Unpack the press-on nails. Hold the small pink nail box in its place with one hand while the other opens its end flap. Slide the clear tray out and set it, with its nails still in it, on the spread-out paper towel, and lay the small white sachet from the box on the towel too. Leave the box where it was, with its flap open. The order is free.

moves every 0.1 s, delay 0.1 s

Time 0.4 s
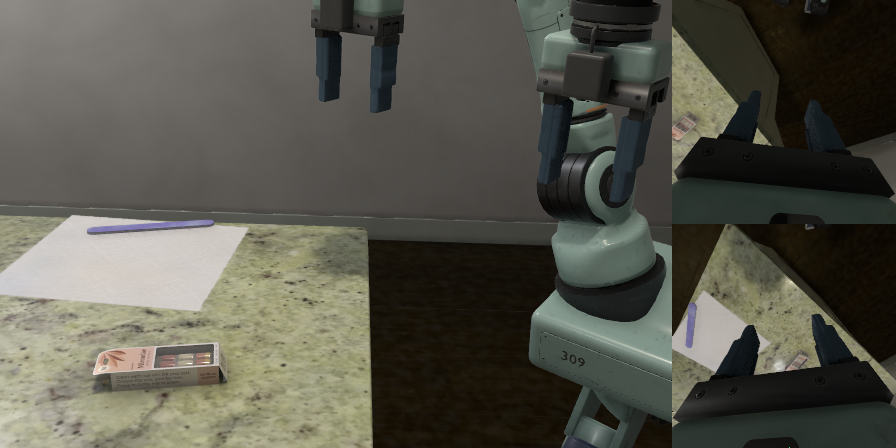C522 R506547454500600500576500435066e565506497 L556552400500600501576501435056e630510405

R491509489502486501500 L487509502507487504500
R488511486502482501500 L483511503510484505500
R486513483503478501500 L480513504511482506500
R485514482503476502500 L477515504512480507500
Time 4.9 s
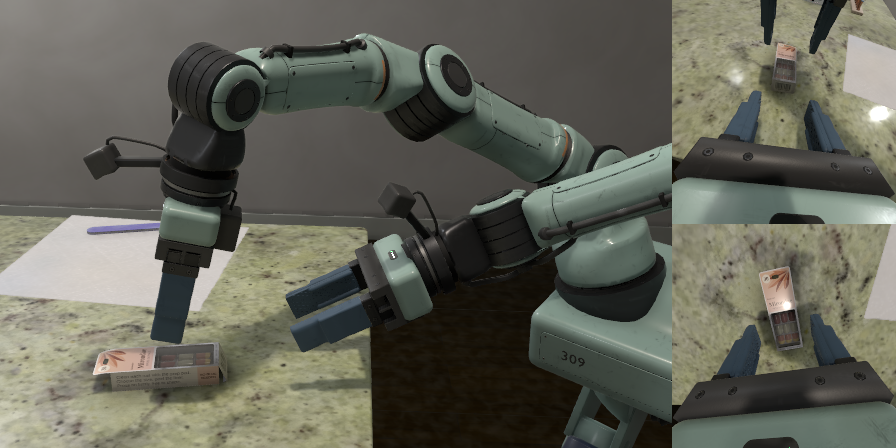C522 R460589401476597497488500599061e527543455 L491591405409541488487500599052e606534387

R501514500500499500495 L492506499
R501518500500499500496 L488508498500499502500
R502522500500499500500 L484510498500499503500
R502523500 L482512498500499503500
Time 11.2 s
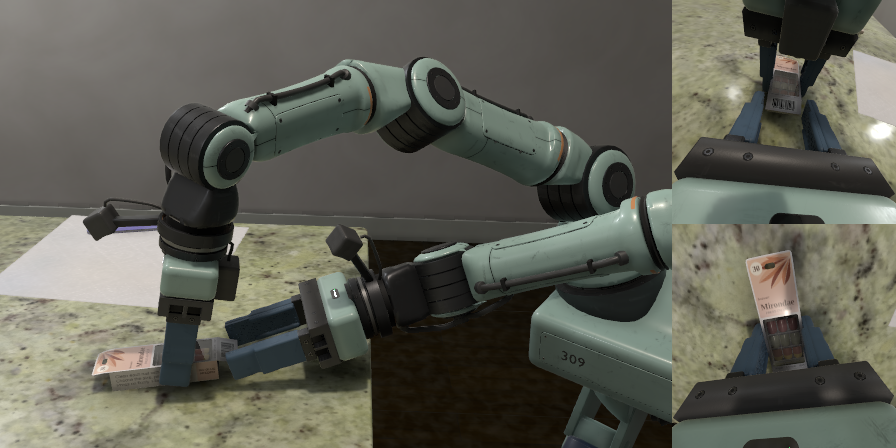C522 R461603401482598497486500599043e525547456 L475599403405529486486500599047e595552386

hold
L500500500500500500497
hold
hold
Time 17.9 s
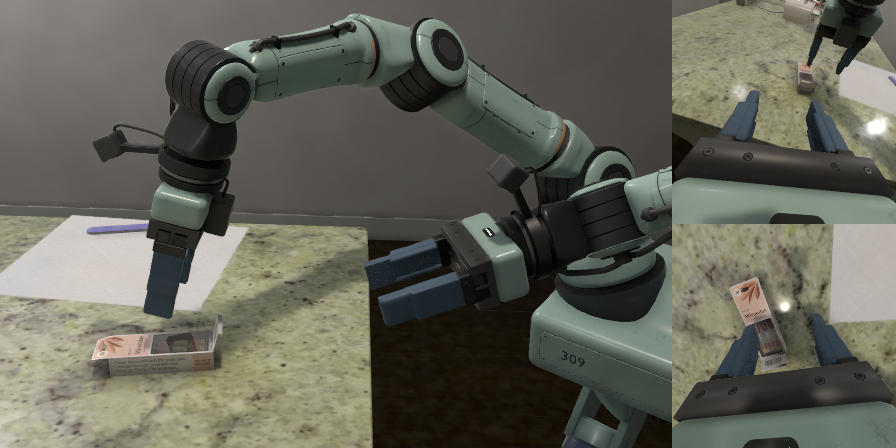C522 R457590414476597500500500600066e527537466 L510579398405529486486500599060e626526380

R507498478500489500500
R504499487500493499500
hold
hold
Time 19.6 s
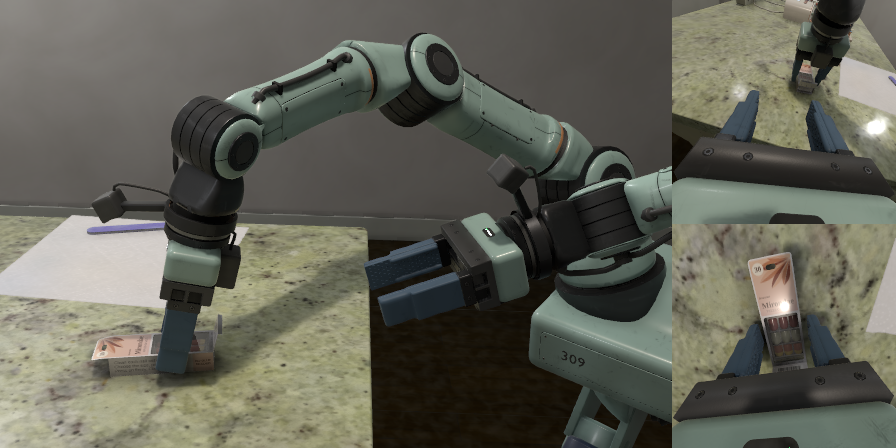C522 R459602407476597497487500599056e525541463 L510579398405529486486500599060e626526380

hold
hold
R500500500500500500495
hold
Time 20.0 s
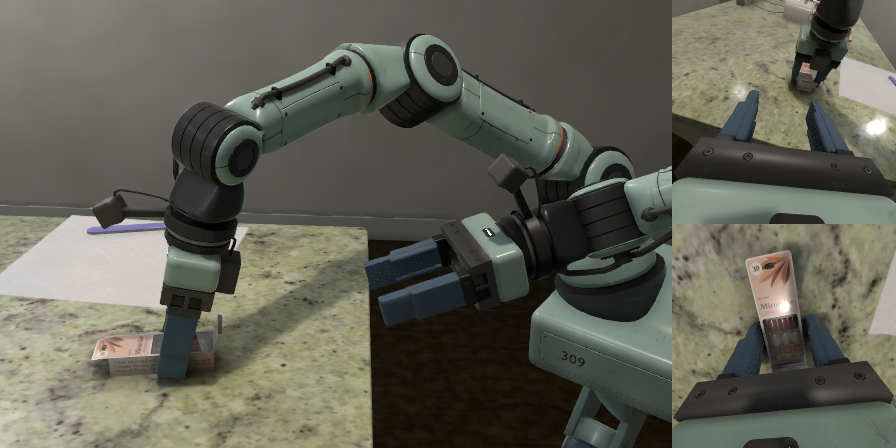C522 R459603407476597497487500599056e525542463 L510579398405529486486500599060e626526380

R500500500500500500495
hold
R500500500500500500495
hold
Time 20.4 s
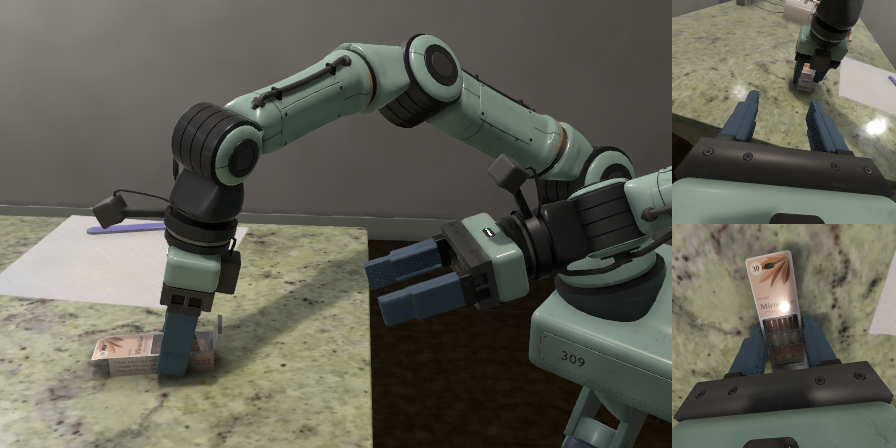C522 R459603407476597497487500599046e525542463 L510579398405529486486500599060e626526380

R500500499500500500495
hold
hold
R501500500
hold
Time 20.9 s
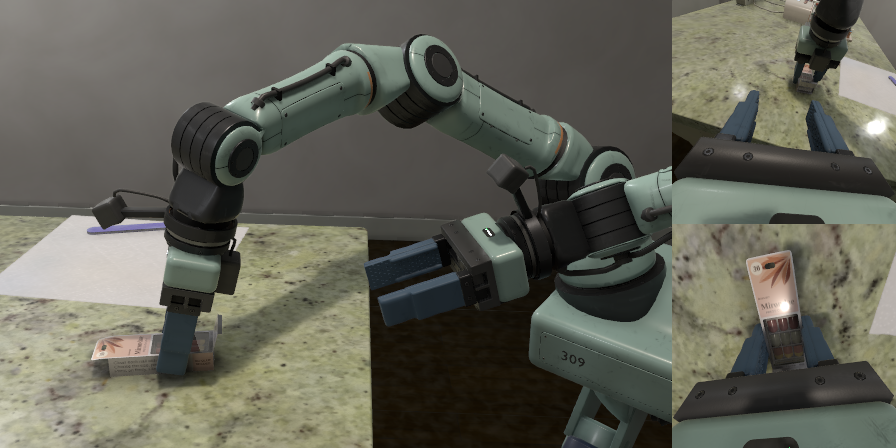C522 R459603407476597497487500599042e525542463 L510579398405529486486500599060e626526380

hold
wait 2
R499498501
R498496503
R497493506
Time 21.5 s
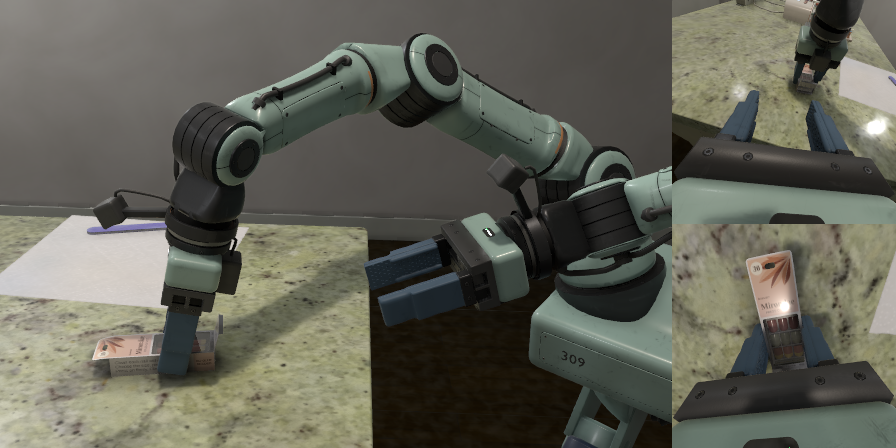C522 R459603407476597497487500599043e525542463 L510579398405529486486500599060e626526380

R497490509
R495488513500501501500
R494487518500503501500
R492487523500506501500
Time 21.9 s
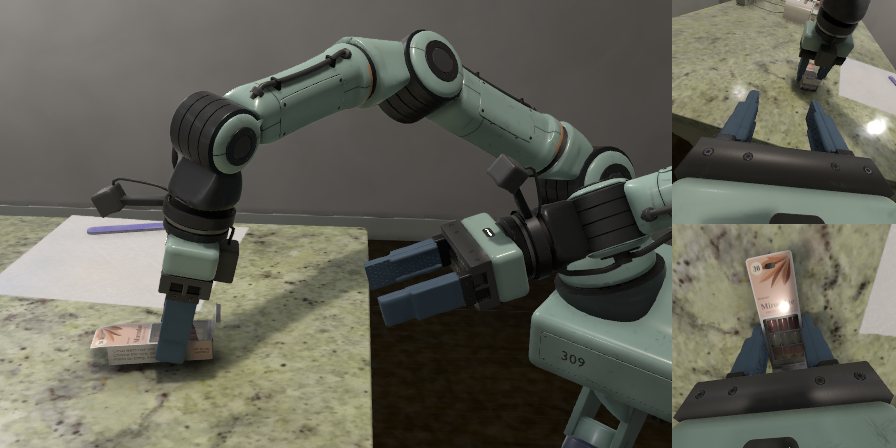C522 R458601410476597497487500599043e525540464 L510579398405529486486500599060e626526380

R491488528500509500500
R490491532500513500500
R489495536500516500500
R488498539500518501500
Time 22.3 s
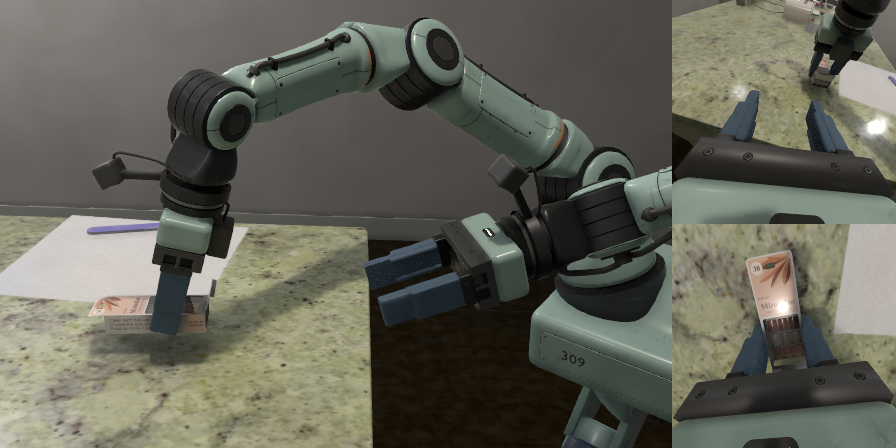C522 R456597418475597499495500600043e526537468 L510579398405529486486500599060e626526380

R488499540500519501500
R488499541501520501500
R488499541501520501500
R488499541501520501500
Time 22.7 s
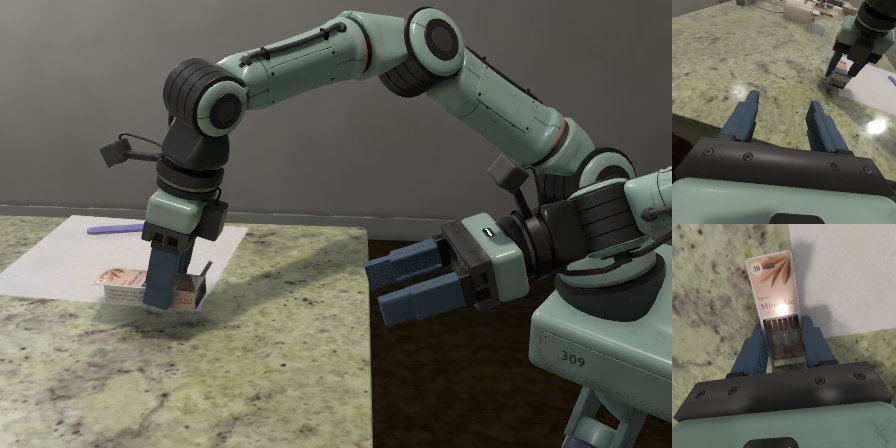C522 R452596430475597504516500599043e526535473 L510579398405529486486500599060e626526380

R488499541500520501500
R488499542500520501500
R489500541500520501500
R489501541501520501500
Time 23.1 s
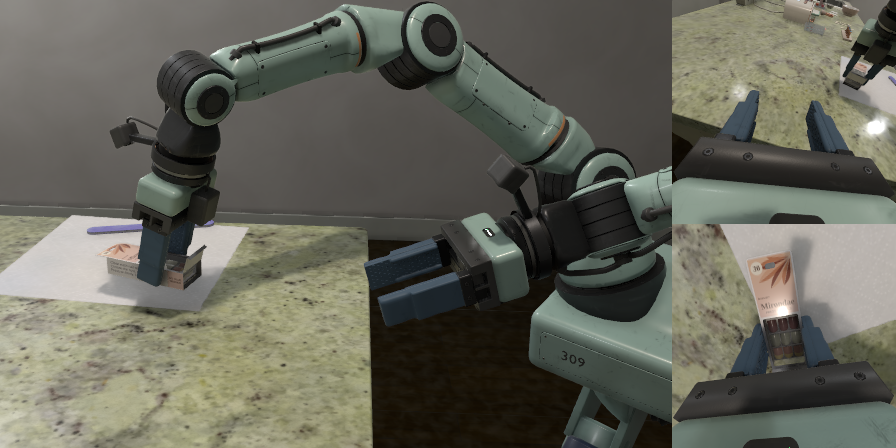C522 R449596443475596510537500593043e527533477 L510579398405529486486500599060e626526380

R489501539501518501500
R489503536501516501500
R490504533501512502500
R491506527501509502500
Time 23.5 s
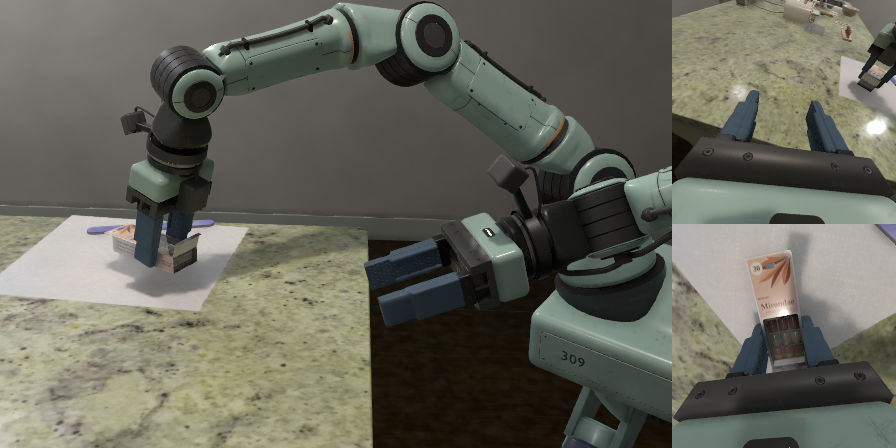C522 R446596456477596516555500583043e526534480 L510579398405529486486500599060e626526380

R493506522501506502500
R495506515501503502500
R496505510
R498503505501500501500
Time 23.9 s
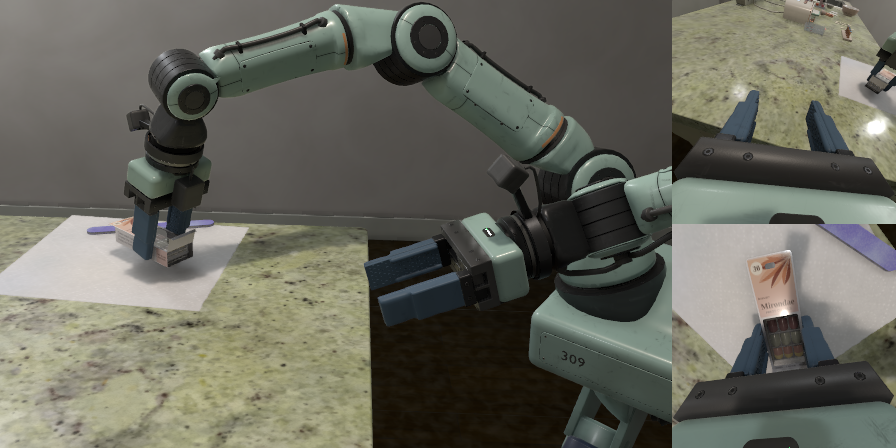C522 R444598463477595518562500578043e526534482 L510579398405529486486500599060e626526380

hold
hold
hold
R500501500500500501500
R500501500501500502500
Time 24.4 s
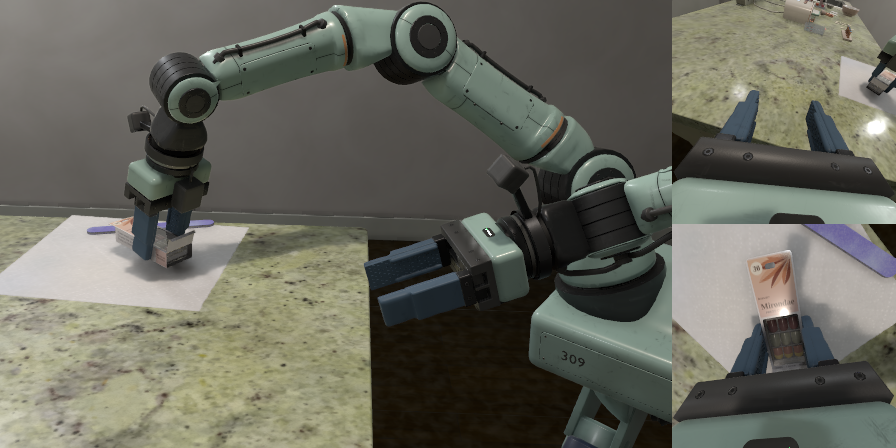C522 R443599465476595519562500578043e526534483 L510579398405529486486500599060e626526380

R500502500503500504500
R500503499504500505500
R501505499505500506500
R500504500505500506500
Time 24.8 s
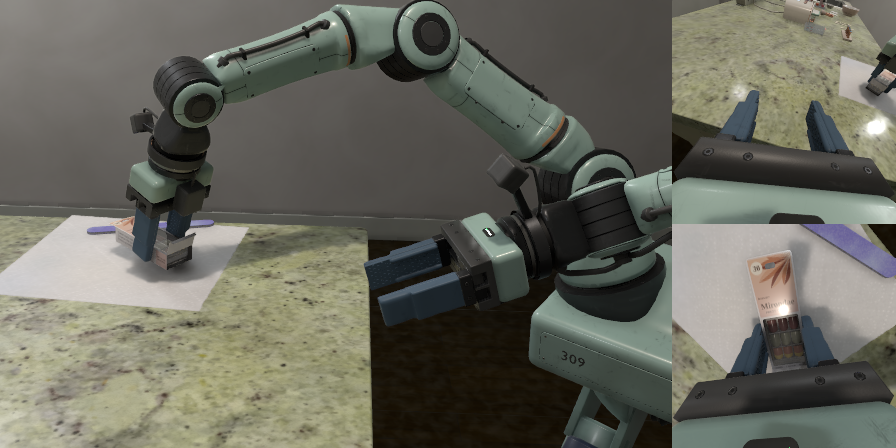C522 R443599465473594521562500578043e527533482 L510579398405529486486500599060e626526380

R501502500504500506500
R501501499503500505500
R501500500
R500500499502500502500
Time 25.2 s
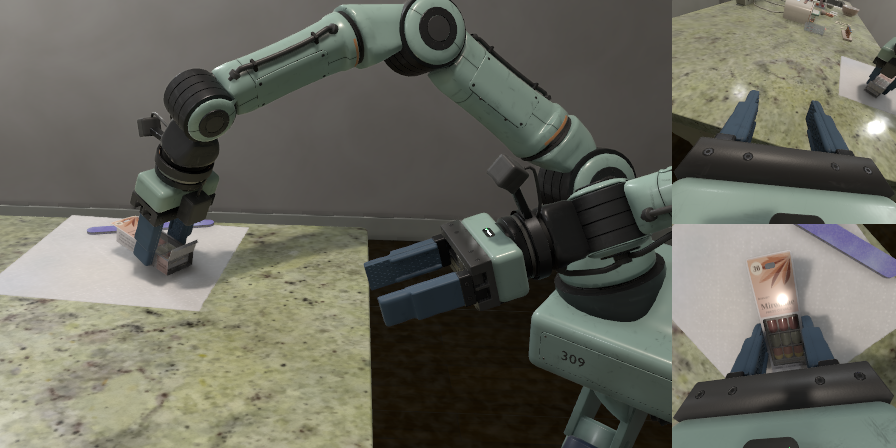C522 R443600465467591526562500578043e528531482 L510579398405529486486500599060e626526380

R500499500502500502500
R500499500502500502500
R500498500502500502500
R500498500502500502500
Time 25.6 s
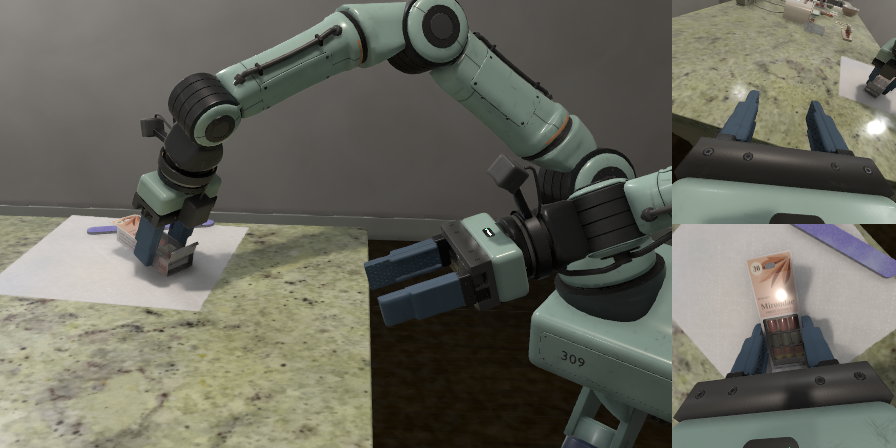C522 R443600464465589528562500578043e529530481 L510579398405529486486500599060e626526380

R500499500501500502500
hold
hold
hold
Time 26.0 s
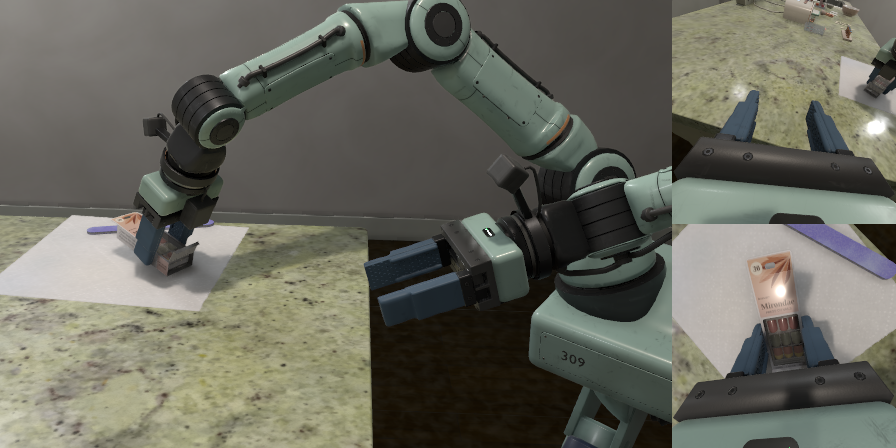C522 R443600465463588529562500578043e529529481 L510579398405529486486500599060e626526380

hold
R500499500501500501500
hold
R501499499502500502500
R501499499
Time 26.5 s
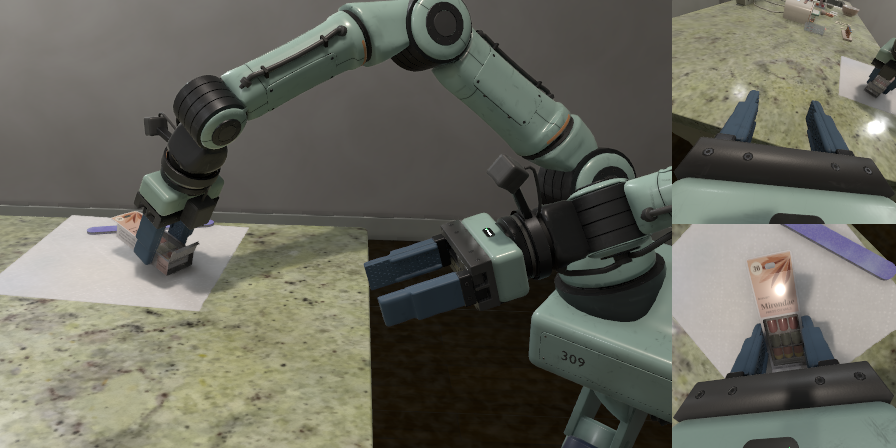C522 R443600465462588530562500578043e529529481 L510579398405529486486500599060e626526380

R501499499502500502500
R500499500502500502500
R500499500502500503500
R500499500
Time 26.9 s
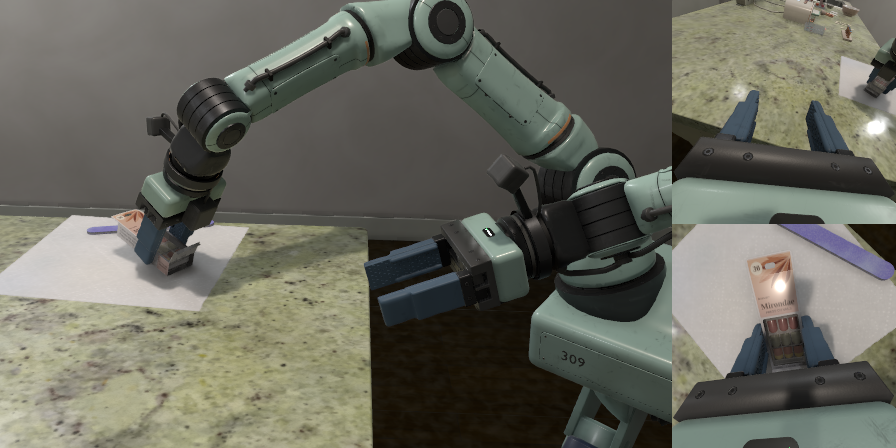C522 R444599464460586532562500578043e530529480 L510579398405529486486500599060e626526380

R501499500501500502500
R501499500501500501500
R500499500501500501500
hold
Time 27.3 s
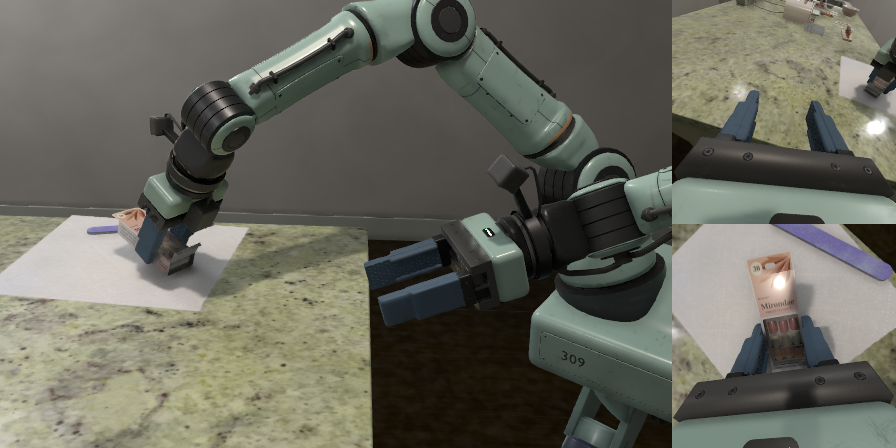C522 R444599464459585533562500578043e531528480 L510579398405529486486500599060e626526380

hold
R500500500
hold
hold
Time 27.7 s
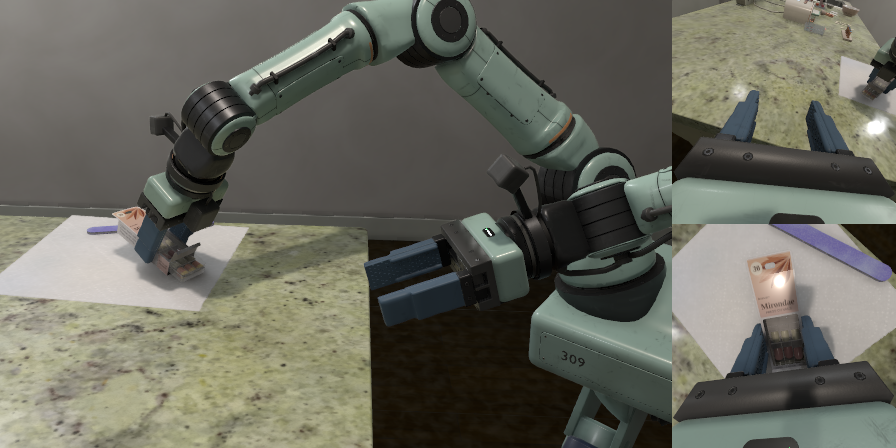C522 R444599464458584533562500578043e531528480 L510579398405529486486500599060e626526380

hold
R499500501
R498500502499500499500
R495499504498500498500
R492499506497500497500
